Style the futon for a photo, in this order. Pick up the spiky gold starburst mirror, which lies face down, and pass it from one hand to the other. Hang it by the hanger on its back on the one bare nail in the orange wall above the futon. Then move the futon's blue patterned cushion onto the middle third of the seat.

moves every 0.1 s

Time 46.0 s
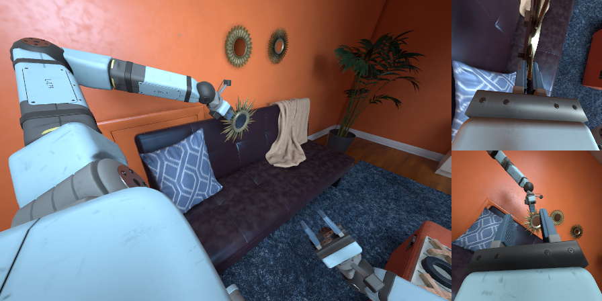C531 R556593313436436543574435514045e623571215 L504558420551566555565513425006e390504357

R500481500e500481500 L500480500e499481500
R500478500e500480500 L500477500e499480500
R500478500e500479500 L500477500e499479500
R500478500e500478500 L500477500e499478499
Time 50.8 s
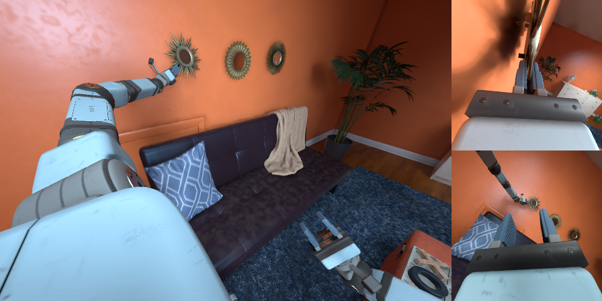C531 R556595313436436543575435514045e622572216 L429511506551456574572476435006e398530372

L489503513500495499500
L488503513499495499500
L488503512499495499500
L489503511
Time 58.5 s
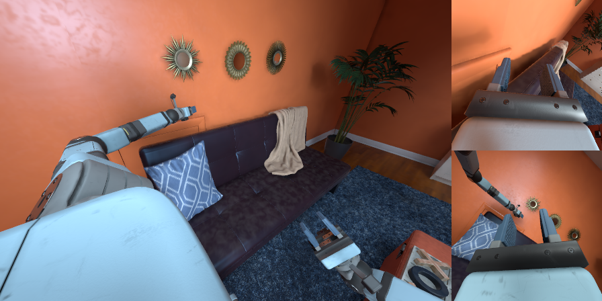C531 R556595313436436543575435514045e622572216 L447572493538510592591476465055e384567361

L527538502484495514500e516494516
L525537498484496516500e516492516
L522536494483497518500e515491514
L519534490482497520500e516489515
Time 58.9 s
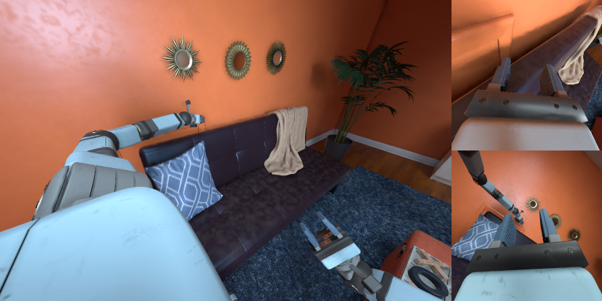C531 R556595313436436543574435514045e622572216 L458589492526540588597492475055e392564367

L515531486481498520500e516488515
L511526483481500520500e514485513
L507522480481502520500e512483511
L505518479482504518500e511482510
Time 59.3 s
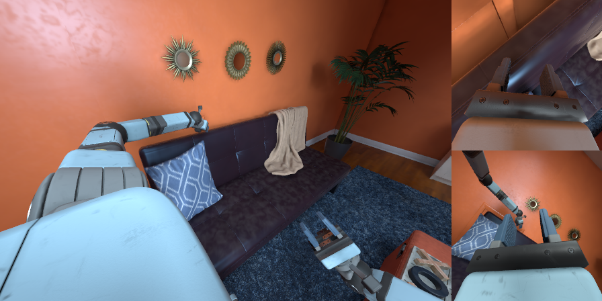C531 R556595313436436543575435514045e622572216 L462600486510565575596513476055e398558373

L505513478482507516500e509480508
L504509478483509513500e508478507
L502506479484510510500e505478503
L499504480485510507500e504479503
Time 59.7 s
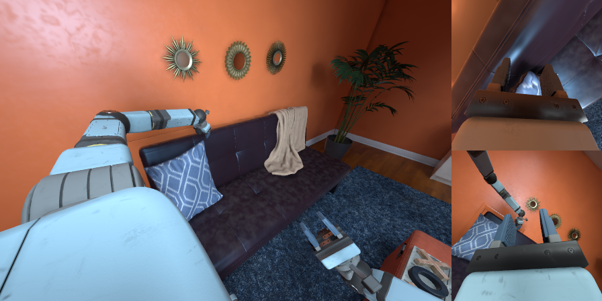C531 R556595313436436543575435514045e622572216 L464606475500585553586527457055e401549375

Re500499500 L495503480485510506500e500480500
L491502480485509505500e498481498
L487499480486509503500e496481497
L484499479486508502500e494481495
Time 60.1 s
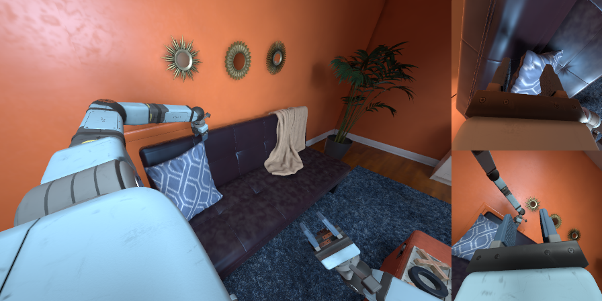C531 R556595313436436543575435514045e622572216 L460607466499594533577522440055e400540375

L481499480486507501500e493485494
L479499480487507500500e492484493
L479499480488506499500e491485492
L478499480488505498500e490488491
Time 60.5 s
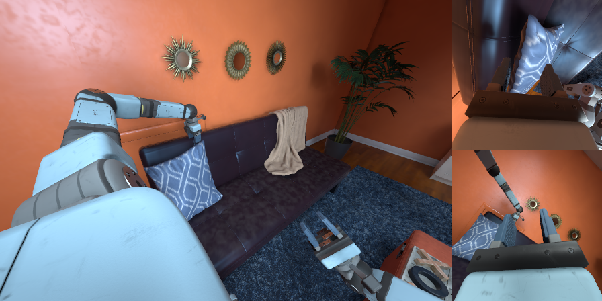C531 R556595313436436543574435514045e622572216 L451606457501599514570509429055e396532372

L478499481489504497500e489490490
L479499482490504496500e489492490
L480499482490503495500e489493490
L481500482491503495500e490494491
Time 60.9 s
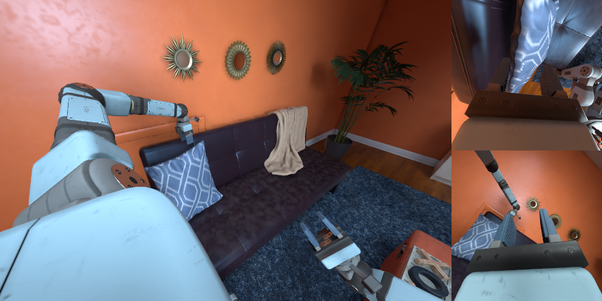C531 R556595313436436543574435514045e622572216 L442606449508600498566494425055e391528367

L482501484492503495500e491494491
L484501485493502495500e491497492
L486500487494501495500e491498492
L488500488495501496500e492498492
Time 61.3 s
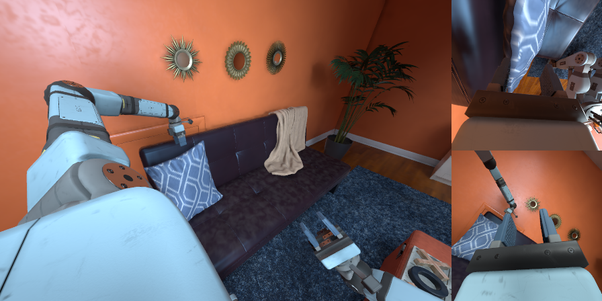C531 R557595313436436543574435514045e622572216 L435606442515598487562480424055e387526364

L490501490496501496500e494498494
L492501492497501497500e495499495
L494500494497500498500e496500496
L496500496498500498500
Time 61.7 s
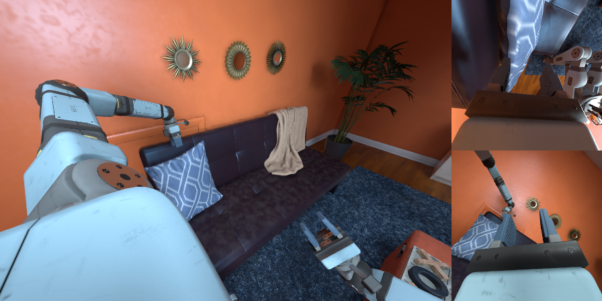C531 R556595313436436543574435514045e622572216 L431606439520596482560474425055e385526361

hold
hold
L497519505
L494537509
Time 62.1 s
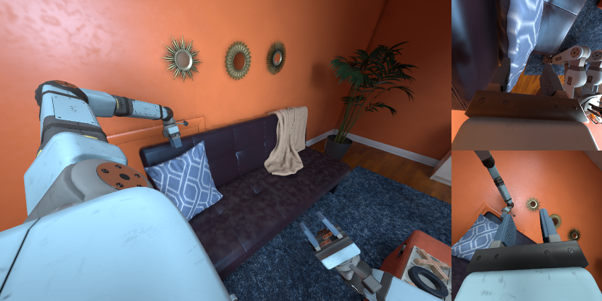C531 R556595313436436543575435514045e622572216 L430609439521596482560473425055e385527362

L495538508
L497528504
L499521500
L501519499
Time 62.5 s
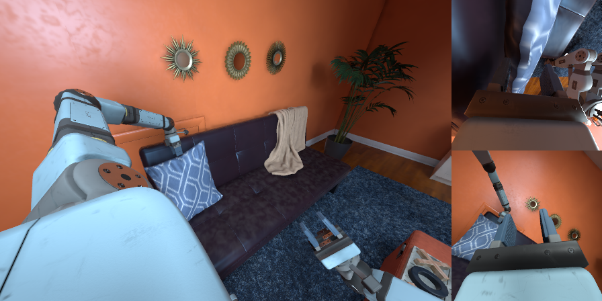C531 R556595313436436543574435514045e622572216 L428622441521596481560472425055e389532366

L501520499
L500518499
L500510499
L500503499
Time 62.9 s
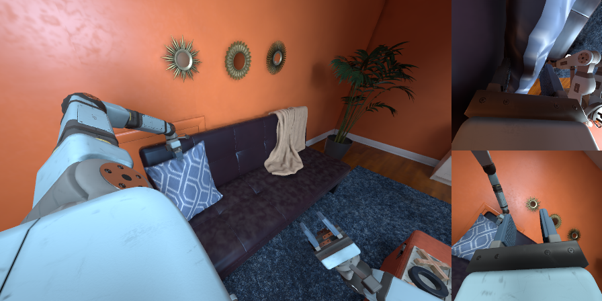C531 R556595313436436543574435514045e622572216 L429630441521596481560472425055e391535368

hold
L500499500500500500460
L500500501500500500460
L500500501500500500460
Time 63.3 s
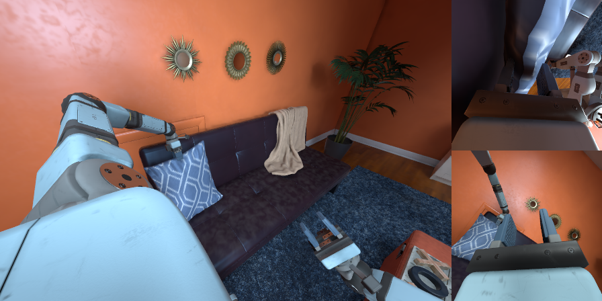C531 R556595313436436543574435514045e622572216 L429630441521596482560473425032e391535368

L500500500500500500468
hold
hold
hold
hold
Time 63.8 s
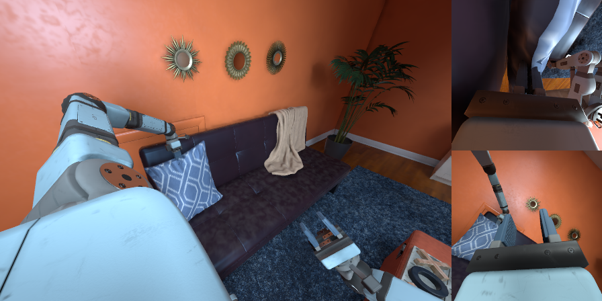C531 R556595313436436543574435514045e622572216 L429630441521596482560473425004e391535368

L508488492502499503500
L517475485504498506500
L520469482505497506500
L519470484504497506500e490483487
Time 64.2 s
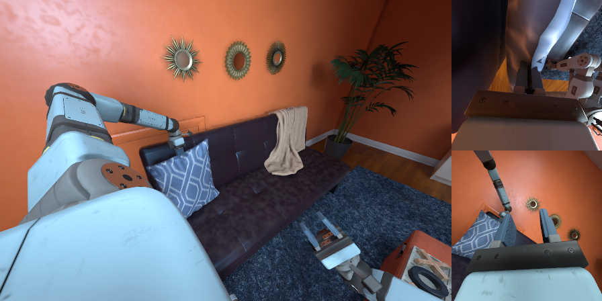C531 R556595313436436543575435514045e622572216 L435621434513598488565482426004e387528364

L521471485503496505500
L526472486502495504500
L534476487501493502500
L536482489501492500500
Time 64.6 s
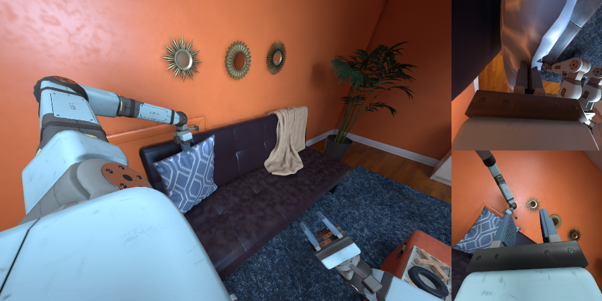C531 R556595313436436543575435514045e622572216 L446611429509599492571488430004e386523361

L524490493500494499500
L508495498
hold
hold
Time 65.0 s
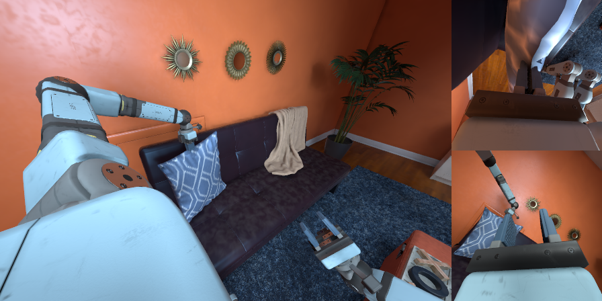C531 R556595313436436543574435514045e622572216 L452608427510599493574488434004e386524362

hold
L521496498499495499500
L543494496498490497500
L553494496497488495500
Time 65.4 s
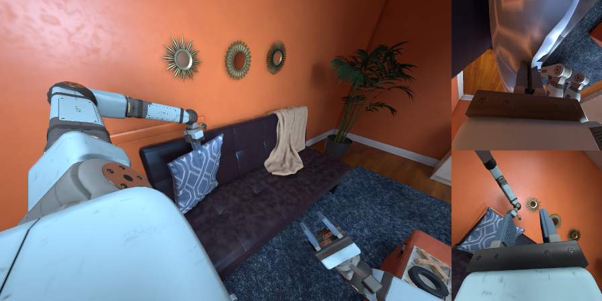C531 R556595313436436543575435514045e622572216 L464607426513599492580485442004e388527365

L552495498497487494500
L552496498497487494500
L552497499497487494500
L551497500498487493500
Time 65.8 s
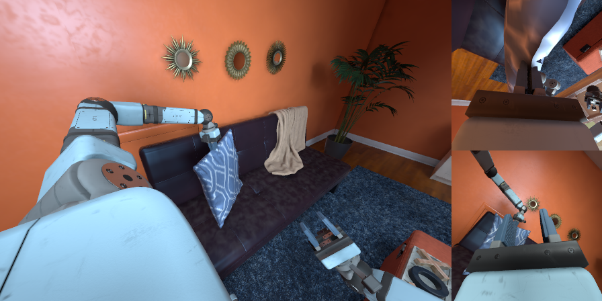C531 R556595313436436543575435514045e622572216 L487606425523597490588475460004e396539372

L551497501498486493500
L552497501498485492500
L552498503499485491500
L550498504499486490500
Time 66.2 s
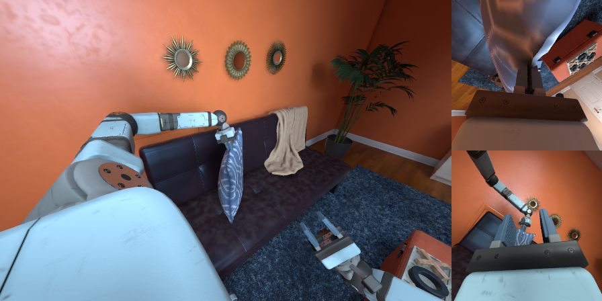C531 R556595313436436543574435514045e622572216 L510606426536593495591464481004e406552378

L549498504500486489500e522520509
L546499505500485488500e521515508
L544498507500485488500
L543498508501485488500
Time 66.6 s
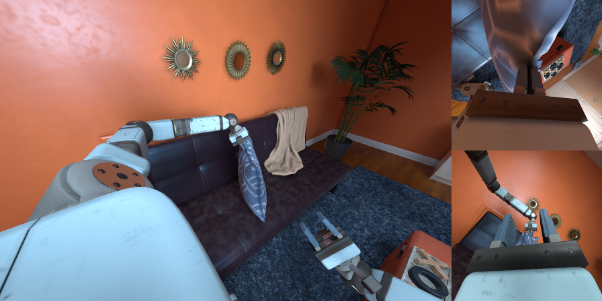C531 R556595313436436543575435514045e622572216 L528606428549587502587451499004e416561382

L542498510502485488500
L542499513502486488500
L544499516503487487500
L545500520504487487500
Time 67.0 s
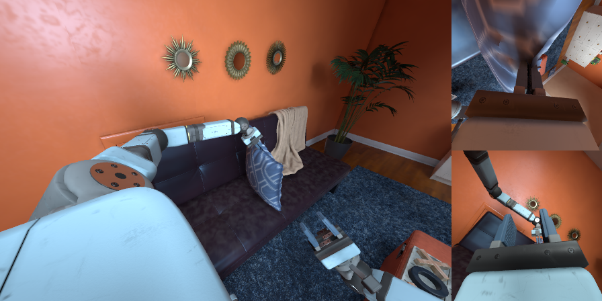C531 R556595313436436543575435514045e622572216 L550606435563576517574435517004e428570384

L545500523504488486500
L544500525505489486500
L543501527506490486500
L543500528507491486500
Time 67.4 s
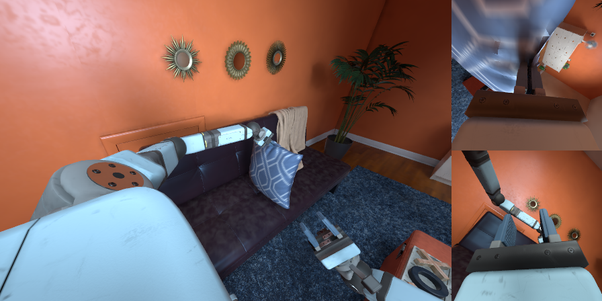C531 R556595313436436543575435514045e622572216 L570608446573561532556420524003e446579384

L542501529507491486500
L541500531508491486500
L540502531508491487500e550510493
L535510527507492488500
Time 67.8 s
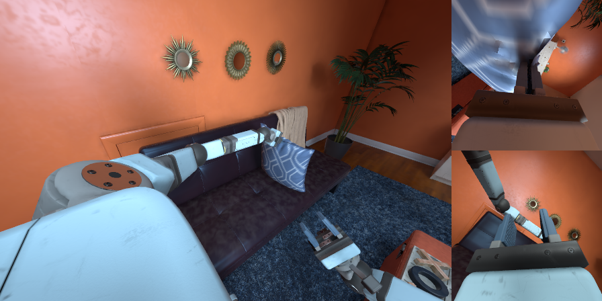C531 R556595313436436543575435514045e622572216 L589609459578542547536409522003e467586382

L529520523506494491500
L518532515504497495500
L507538507
L490539497501499501500
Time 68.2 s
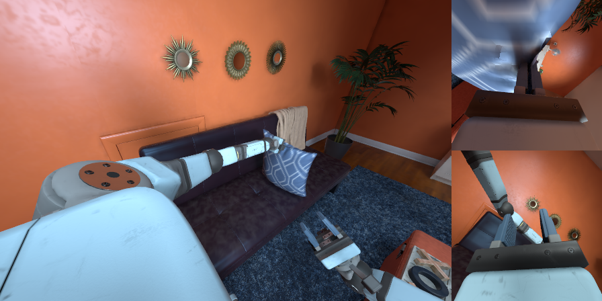C531 R556595313436436543575435514045e622572216 L595623464578536551529407520003e484590376

L477538487499499503500
R499500500 L468537481497500504500
L466538477497500505500
L465539476497500505500
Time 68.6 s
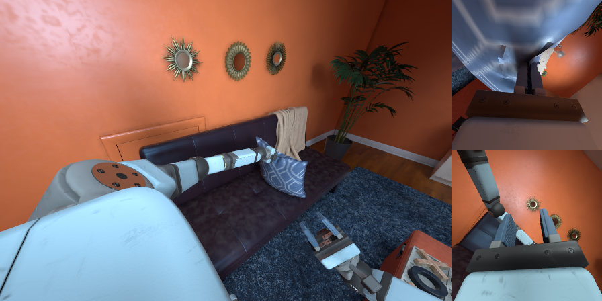C531 R556595313436436543574435514045e623572216 L582636456576540551533408522003e469598376

L466541477496501506500
R501501501 L468544479495501506500
L470548480495500506500
L473551482496500507500e480511492
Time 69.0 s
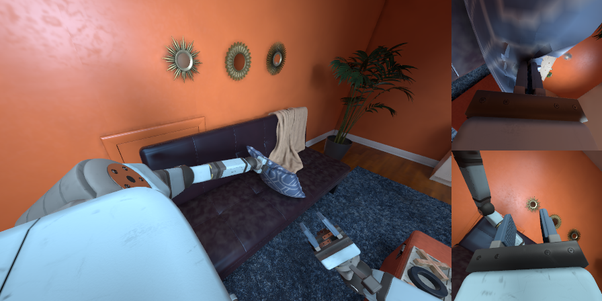C531 R557595313436436542574435514045e623572217 L568651447574547549539412526004e453606372

L476554483495500507500
L479557486495500507500
L483559488495501508500
L489557491495501507500
